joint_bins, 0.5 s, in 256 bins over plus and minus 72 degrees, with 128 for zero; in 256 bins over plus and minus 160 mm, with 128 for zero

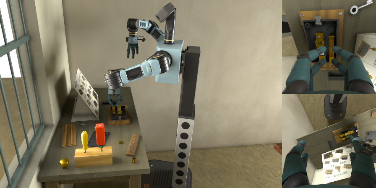R joints 123 47 -88 124 123 -98 -10, 324 -128 423, 0 0 -100, 0 100 0, 112, tips 19 -66 131, 19 66 131, -19 66 131, -19 -66 131. L joints 73 34 -97 106 -107 78 93, 402 82 109, -2 -1 -100, 95 30 -2, 14, tips 19 16 132, 19 -15 131, -19 -15 131, -19 14 131. Torso joints 805. Base. Camera -80 1470 830, 19 -90 -40, -98 -22 2

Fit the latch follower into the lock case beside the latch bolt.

128 128 128 128 128 128 128 255 128 128 128 128 128 128 128 128 128 128 128 128 129 176 121 164 122 118 109 33 128 128 128 128 128 128 128 128 128 128 128 128 128 128 128 128
